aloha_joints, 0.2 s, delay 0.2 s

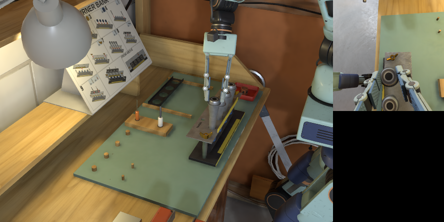R joints -64 30 -71 128 -123 -71 33, 357 142 217, -12 44 -89, 97 25 0, 32. Torso joints 379. Base. Camera 55 1199 835, 34 -78 -53, -91 -41 2
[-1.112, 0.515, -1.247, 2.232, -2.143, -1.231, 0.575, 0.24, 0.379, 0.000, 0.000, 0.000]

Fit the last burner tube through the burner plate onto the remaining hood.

[-1.071, 0.548, -1.201, 2.244, -2.103, -1.214, 0.533, 0.00, 0.379, 0.000, 0.000, 0.000]
